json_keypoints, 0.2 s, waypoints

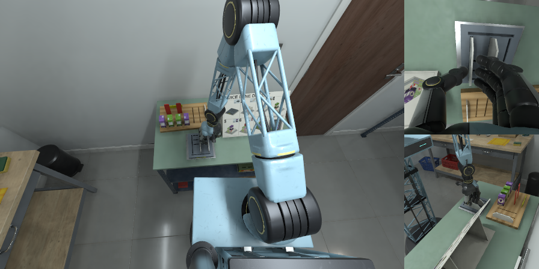R 532 167 86, -1 9 -100, -9 99 9, 14, tips 0 -20 175, 30 18 178, 0 18 178, -30 18 178. Base. Camera 5 204 1069, 49 0 -87, 1 -100 0
{"arm": {"points": [532.5, 156.2, 205.5, 533.4, 149.7, 84.5, 530.4, 183.5, 87.5], "thumb": [0.0, -19.9, 175.3], "index": [30.3, 17.5, 177.8], "middle": [0.0, 17.5, 177.7], "ring": [-30.3, 17.5, 177.9]}, "base": [0.0, 0.0, 0.000]}

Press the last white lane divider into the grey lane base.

{"arm": {"points": [557.8, 158.9, 215.1, 558.4, 152.2, 94.1, 555.4, 186.5, 97.1], "thumb": [0.0, -20.5, 175.8], "index": [30.3, 16.9, 177.7], "middle": [0.0, 16.9, 177.6], "ring": [-30.3, 17.3, 177.8]}}
